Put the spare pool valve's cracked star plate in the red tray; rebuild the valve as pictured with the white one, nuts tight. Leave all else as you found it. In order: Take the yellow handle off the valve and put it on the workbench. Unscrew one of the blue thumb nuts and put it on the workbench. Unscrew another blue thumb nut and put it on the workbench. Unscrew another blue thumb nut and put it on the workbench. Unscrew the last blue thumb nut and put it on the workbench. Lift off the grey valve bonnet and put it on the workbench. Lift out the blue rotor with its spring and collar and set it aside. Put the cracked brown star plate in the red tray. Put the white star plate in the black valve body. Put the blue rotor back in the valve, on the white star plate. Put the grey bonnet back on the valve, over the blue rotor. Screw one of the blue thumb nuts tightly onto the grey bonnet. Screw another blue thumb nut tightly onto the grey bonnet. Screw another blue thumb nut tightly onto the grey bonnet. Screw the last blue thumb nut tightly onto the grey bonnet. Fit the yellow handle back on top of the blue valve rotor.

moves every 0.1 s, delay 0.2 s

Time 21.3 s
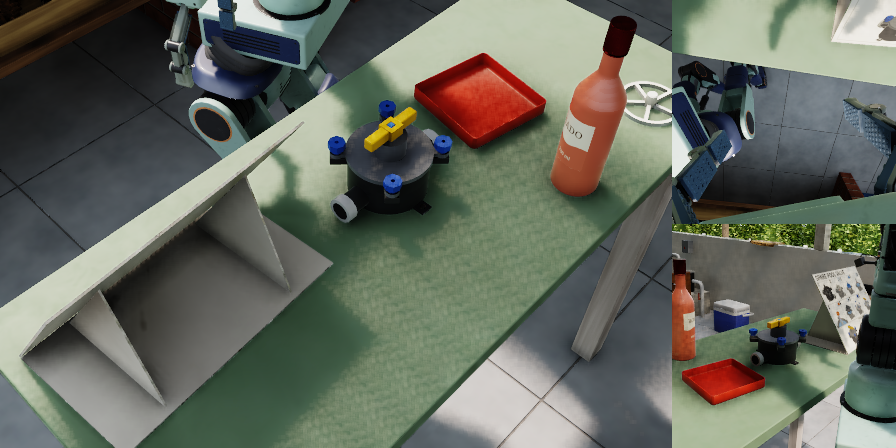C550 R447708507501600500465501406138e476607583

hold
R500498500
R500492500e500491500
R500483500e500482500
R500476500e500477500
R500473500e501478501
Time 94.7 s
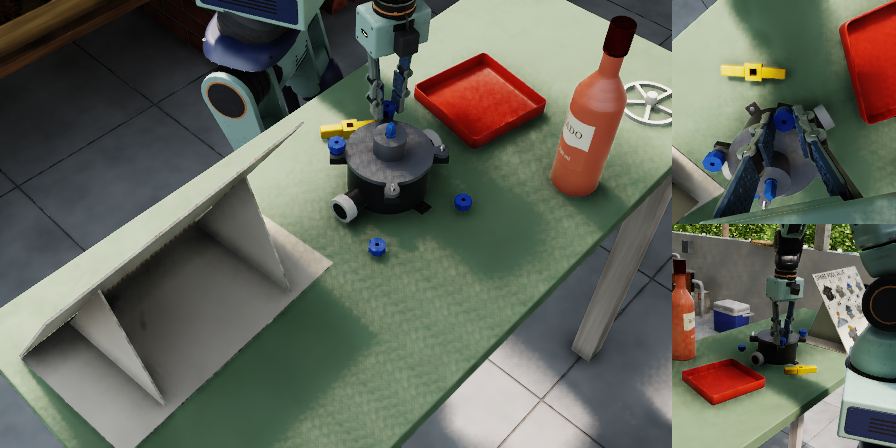C550 R518725499500600500584500554025e505592559

R501500500500441501490
R501500500500441501500
R501500500500441501500
R501500500500441501500
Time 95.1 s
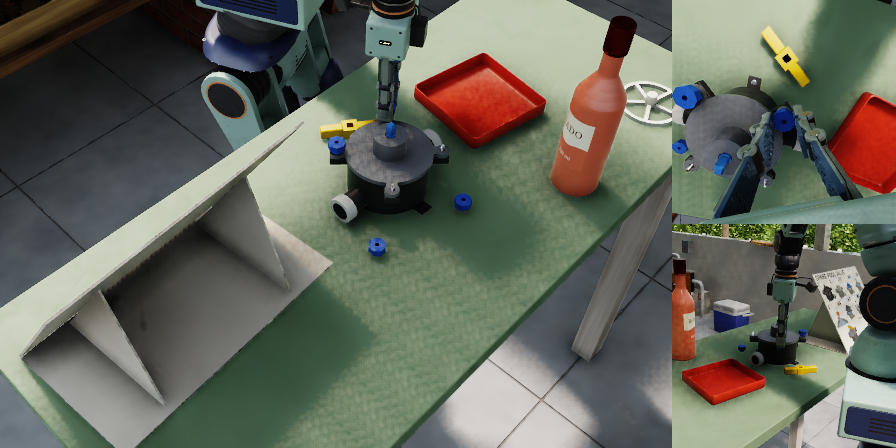C550 R518725499500600500514500599025e500591557

R501500500500441501500
R501500500500441501500
R501500500500440501500
R501500500500441501500
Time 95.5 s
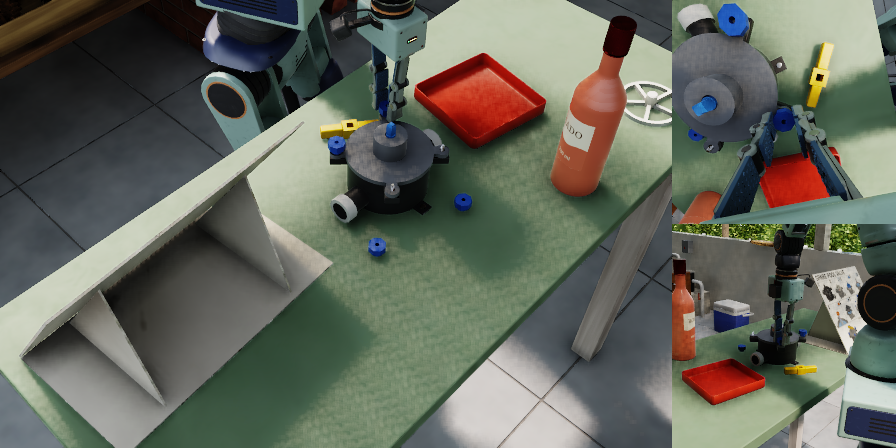C550 R518725499501600500433501574025e496591555

R501500500499440501500
R502500501499441501500
R502500501499442501500
R502500501499440501500
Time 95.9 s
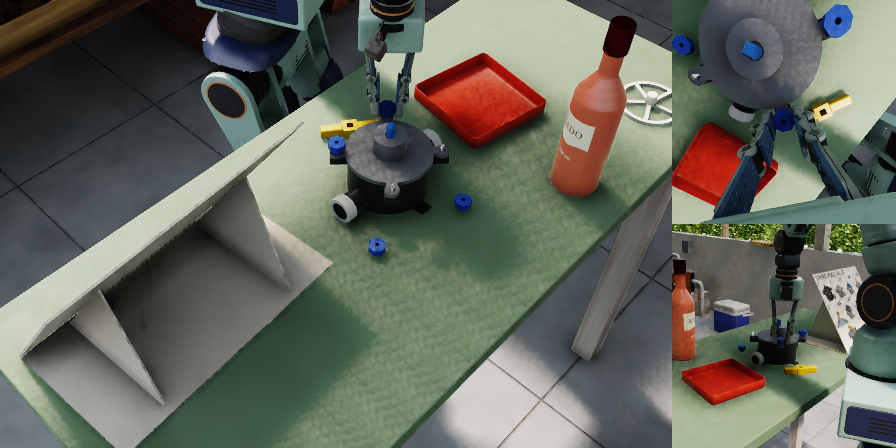C550 R518725499501600501400501494025e492591553

R502500501498441501500
R502500501498441501500
R502500501498441501500
R502500501498441500500
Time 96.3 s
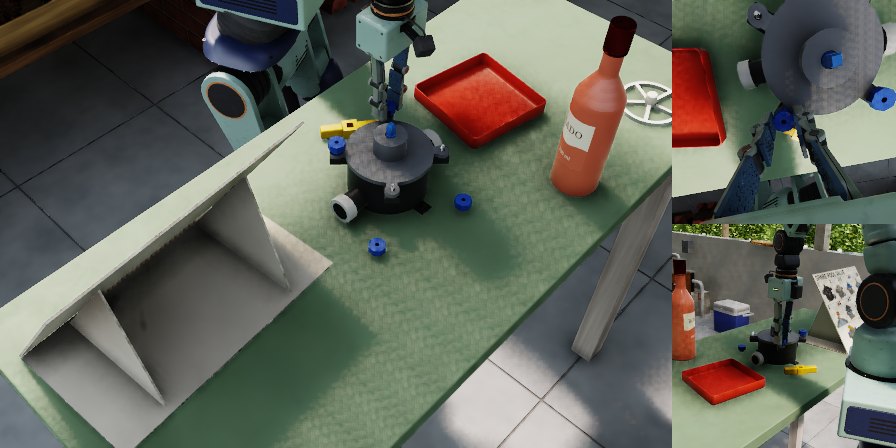C550 R518725499501600502441502420025e489591551

R502500501498441500500
R502500501498441500500
R502500501498441499500
R502500501498440499500e487500497
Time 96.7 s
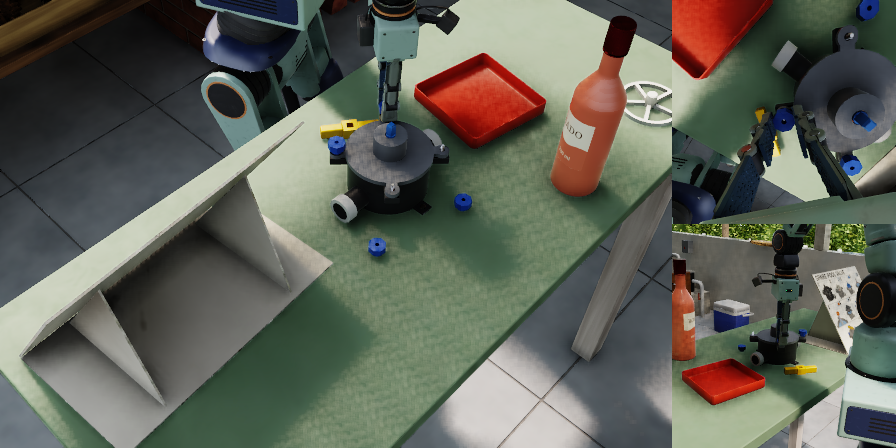C550 R518725499500600502524502403025e486591549

R502500501499440499500
R502500501499441498500
R502500501499441498500
R502500501500446498500
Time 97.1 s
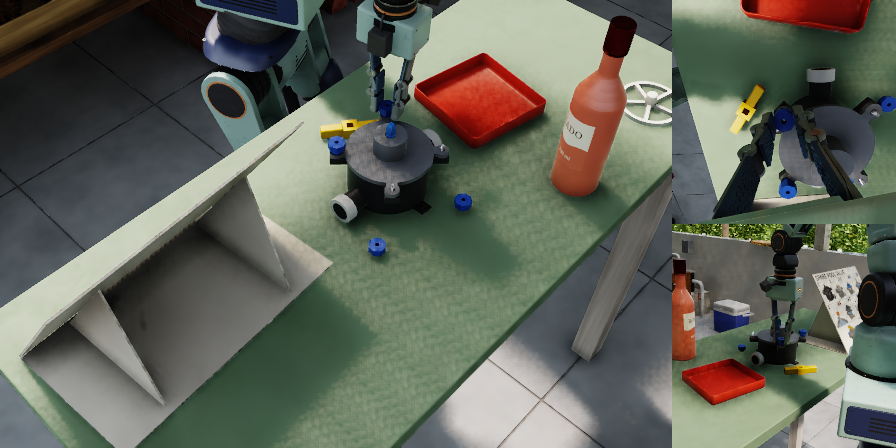C550 R518725499498600501590502457025e482592547

R502500501500466498500
R502500501500488498500
hold
hold
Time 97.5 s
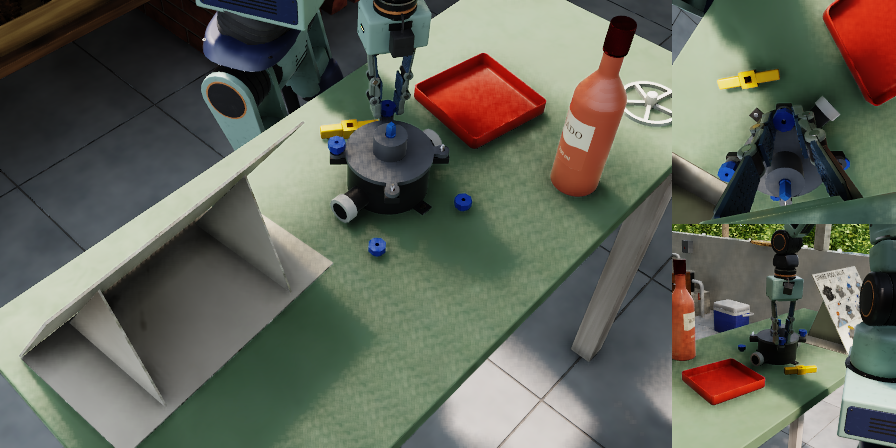C550 R517725499498600500596502528025e479592545

R502500500501504498511
R502500500501511498500
R502500500500530498500
R499500500500550499500
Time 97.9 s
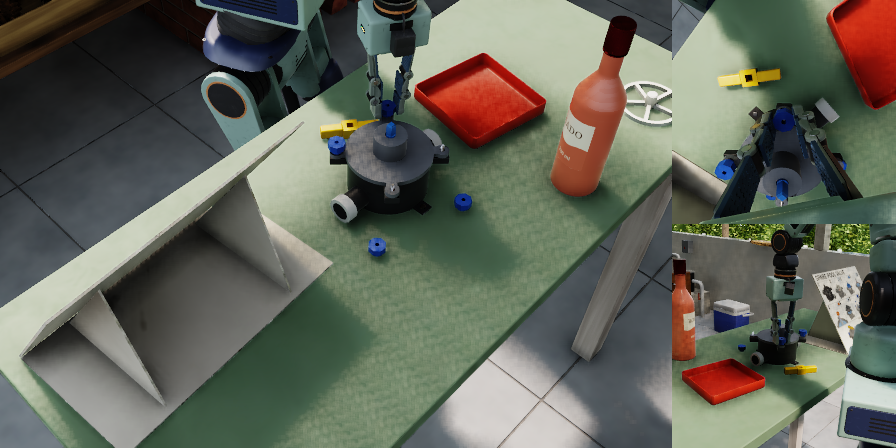C550 R517725499498600500596502529026e479592545

R499500500500559499500
R500500500500560499500
R500500500500559500500
R500500501501559500500
